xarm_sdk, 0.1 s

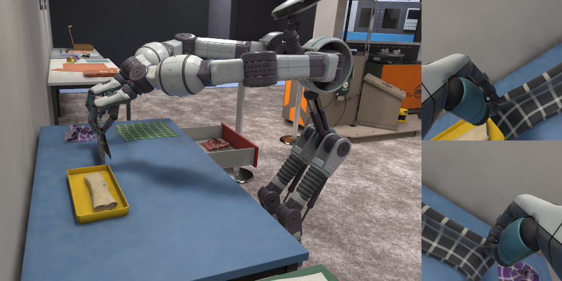R 984 -123 1009, 22 -1 -98, 98 0 22, 0, tips 21 51 152, 28 68 154, 5 64 152. L 986 96 1006, 21 1 -98, -98 -1 -21, 0, tips 24 -54 151, 31 -72 154, 6 -68 152. Base. Camera 1093 1460 1433, -36 -88 -33, -93 36 4
right.set_servo_cartesian([983.8, -122.8, 1009.0, 167.4, 0.4, 89.9])
right.set_gripper_position(0)
right.move_thumb(20.7, 51.2, 151.5)
right.move_index(27.8, 68.5, 153.8)
right.move_middle(5.3, 63.7, 151.9)
left.set_servo_cartesian([986.3, 96.3, 1006.4, -168.1, 0.5, -89.3])
left.set_gripper_position(0)
left.move_thumb(23.6, -53.9, 150.7)
left.move_index(31.1, -72.1, 154.4)
left.move_middle(6.3, -68.2, 152.3)
base.move(0.0, 0.0, 0.0)

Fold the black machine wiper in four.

right.set_servo_cartesian([983.5, -123.0, 1009.2, 167.4, 0.4, 89.9])
right.move_thumb(25.1, 77.2, 139.6)
right.move_index(28.6, 49.3, 145.8)
right.move_middle(6.0, 58.5, 149.3)
left.set_servo_cartesian([986.3, 96.3, 1006.2, -168.1, 0.5, -89.3])
left.move_thumb(24.9, -76.0, 140.8)
left.move_index(29.4, -52.2, 146.3)
left.move_middle(6.1, -63.3, 150.0)
base.move(0.1, 0.0, 0.0)
